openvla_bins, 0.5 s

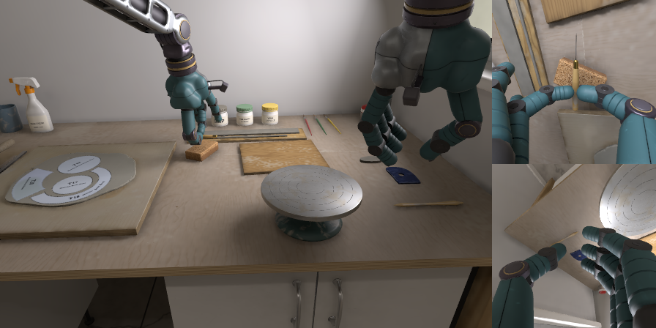R 309 -37 600, 20 72 67, -84 -23 50, 29, tips 0 -30 232, 37 28 235, 0 27 235, -37 27 235. L -151 -91 1072, 12 76 64, -11 65 -75, 4, tips 0 20 208, 37 -124 233, 0 -12 210, -37 -125 232. Camera 464, -3 -89 -45

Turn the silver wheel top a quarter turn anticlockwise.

127 127 128 128 128 128 38 128 128 128 128 128 128 128 128 128 128 128 128 126 135 134 127 125 126 0 128 128 128 128 128 128 128 128 128 128 128 128
